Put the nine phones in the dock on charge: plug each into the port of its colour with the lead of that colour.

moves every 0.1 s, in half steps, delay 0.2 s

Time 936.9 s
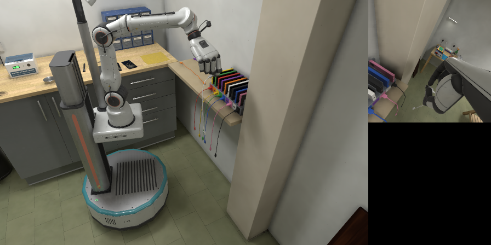C538 R533645523516599502552494415001t524550656i526581658m509564589r485561580l469559572e400603552

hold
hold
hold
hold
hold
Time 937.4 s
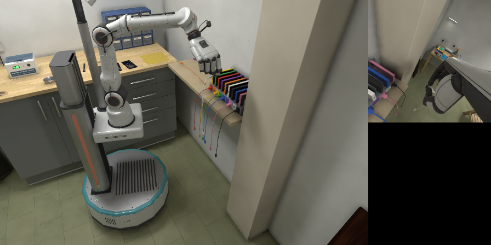C538 R533645523516599502552494415001t524550656i526581658m509564589r485561580l469559572e400603552

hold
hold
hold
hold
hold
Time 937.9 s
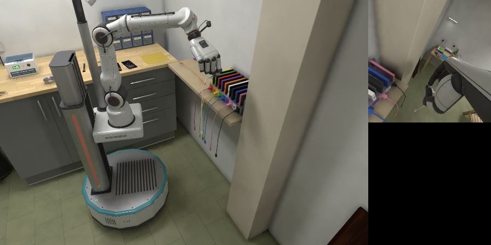C538 R533645523516599502552494415001t524550656i526581658m509564589r485561580l469559572e400603552

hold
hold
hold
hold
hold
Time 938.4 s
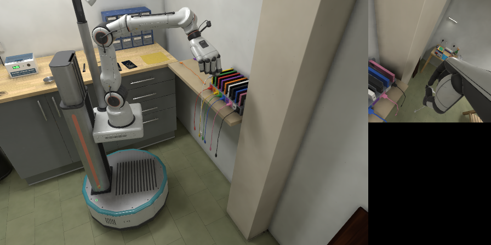C538 R533645523516599502552494415001t524550656i526581658m509564589r485561580l469559572e400603552

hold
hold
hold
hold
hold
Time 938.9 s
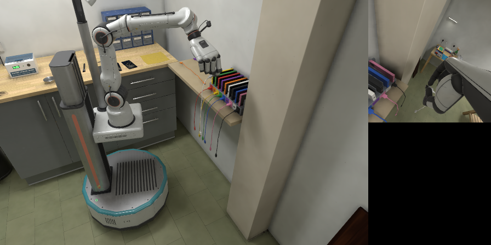C538 R533645523516599502552494415001t524550656i526581658m509564589r485561580l469559572e400603552

R496494504500498500500
R495488510500496500500
R492476521500494500500
R490466531500492500500
R487454541500488500500
R484444549500484500500
